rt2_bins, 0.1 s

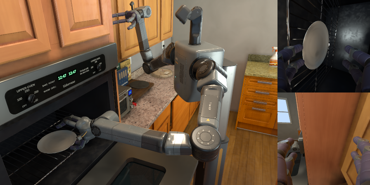R 421 -315 816, 78 61 -16, 63 -77 9, 151, tips 22 -87 176, 22 87 176, -22 87 176, -22 -87 176. L 767 123 333, 77 -45 -44, 38 -23 90, 108, tips 22 64 176, 22 -64 176, -22 -64 176, -22 64 176. Camera 574 1078 956, -17 -90 -41, -98 20 -4

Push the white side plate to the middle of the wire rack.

0 128 128 128 128 128 128 0 128 128 128 128 128 128 128 128 128 128 128 128 138 122 128 128 128 128 73 128 128 128 128 128 128 128 128 128 128 128 128
